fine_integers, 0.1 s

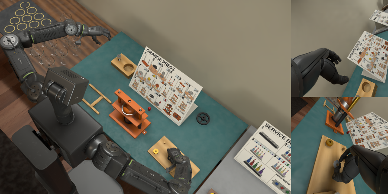R 425 -330 29, 3 5 -100, 50 87 6, 11, tips 14 22 92, 15 53 92, 5 38 53, -9 36 47, -18 35 43. L 560 313 377, 35 -25 -90, -74 52 -43, 48, tips 12 -9 105, 17 -70 106, 3 -70 106, -11 -70 102, -23 -72 92. Base. Camera -141 -567 1622, 41 32 -85, 68 -73 5
42536,-32974,2857,8034,30208,879,1127,1430,2153,9184,1466,5307,9167,521,3774,5279,-880,3595,4665,-1822,3487,4273,55981,31262,37672,-13274,25575,-5754,4812,1243,-914,10454,1748,-6989,10566,316,-6983,10558,-1060,-6963,10235,-2310,-7202,9194,0,0,0

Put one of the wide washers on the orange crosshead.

42446,-32939,3722,8037,30222,886,0,1400,3168,8698,1674,4129,8582,522,3776,5270,-903,3620,4628,-1788,3484,4276,55999,31298,37651,-13278,25572,-5738,4805,1253,-928,10456,1747,-7044,10565,319,-7065,10558,-1059,-7041,10233,-2307,-7200,9164,3,6,2
